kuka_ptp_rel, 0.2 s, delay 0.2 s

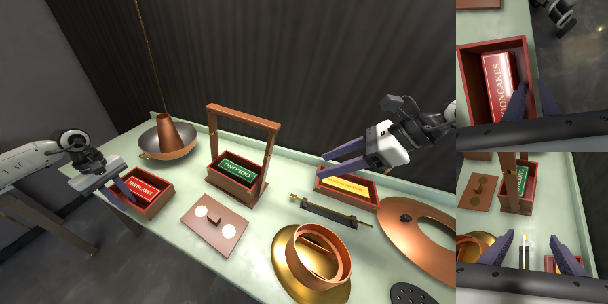R joints 68 89 -60 114 -72 66 -27, 449 -331 198, 37 43 -82, 76 -65 0, 80. L joints 72 55 -77 84 -88 88 -95, 479 315 43, -11 -18 -98, -84 54 0, 26. Torso joints 344. Base. Head -6 40. Camera 155 -8 523, 76 -8 -64, -10 -100 0

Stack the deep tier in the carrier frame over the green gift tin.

L: PTP_REL {A1 -0.13, A2 -0.04, A3 -0.06, A4 -0.03, A5 -0.04, A6 -0.13, A7 -0.03}
L: GRIP(0.2)
